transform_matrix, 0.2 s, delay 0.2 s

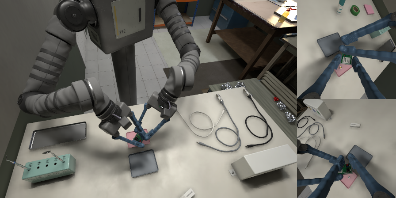R 544 -280 134, 52 34 -79, 35 -92 -17, 13. L 512 -247 112, -2 -60 -80, -87 -38 31, 33. Camera 716 -414 643, -46 42 -78, 64 77 3
right matrix: 0.783 0.345 0.517 0.544 0.185 -0.923 0.336 -0.280 0.594 -0.168 -0.787 0.134; gripper: 0.013
left matrix: 0.488 -0.873 -0.025 0.512 -0.707 -0.378 -0.598 -0.247 0.512 0.309 -0.801 0.112; gripper: 0.033

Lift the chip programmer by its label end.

right matrix: 0.783 0.346 0.517 0.543 0.185 -0.923 0.338 -0.278 0.594 -0.169 -0.787 0.131
left matrix: 0.487 -0.873 -0.023 0.512 -0.706 -0.378 -0.599 -0.247 0.514 0.308 -0.801 0.112; gripper: 0.024
